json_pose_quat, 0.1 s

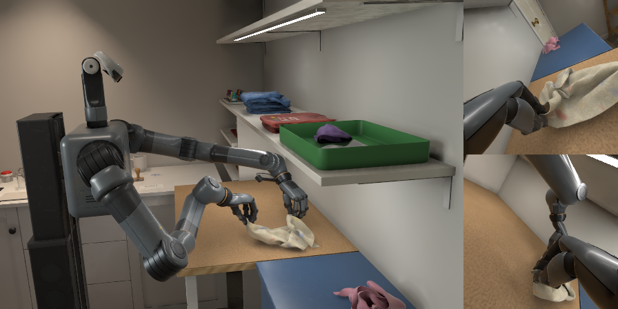R 518 53 906, 31 14 -94, 87 36 34, 0, tips 16 37 125, 24 49 124, 6 50 126, -13 47 121. L 702 72 885, 5 -7 -100, -47 88 -9, 0, tips 17 -39 124, 24 -50 125, 6 -47 125, -13 -48 121. Base. Camera 241 -1340 1463, 16 96 -22, 98 -17 -4
{"right": {"position": [0.518, 0.053, 0.906], "rotation": [0.091, 0.547, 0.819, 0.144], "gripper": 0.000, "thumb": [0.016, 0.037, 0.125], "index": [0.024, 0.049, 0.124], "middle": [0.006, 0.050, 0.126], "ring": [-0.013, 0.047, 0.121]}, "left": {"position": [0.702, 0.072, 0.885], "rotation": [0.014, -0.242, 0.969, -0.042], "gripper": 0.000, "thumb": [0.017, -0.039, 0.124], "index": [0.024, -0.050, 0.125], "middle": [0.006, -0.047, 0.125], "ring": [-0.013, -0.048, 0.121]}, "base": [0.000, 0.000, 0.000]}

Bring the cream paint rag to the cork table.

{"right": {"position": [0.518, 0.053, 0.907], "thumb": [0.021, 0.073, 0.108], "index": [0.022, 0.031, 0.116], "middle": [0.006, 0.038, 0.119], "ring": [-0.013, 0.048, 0.121]}, "left": {"position": [0.701, 0.073, 0.887], "rotation": [0.014, -0.242, 0.969, -0.046], "thumb": [0.022, -0.071, 0.109], "index": [0.022, -0.030, 0.115], "middle": [0.006, -0.038, 0.120]}, "base": [0.000, 0.000, -0.001]}
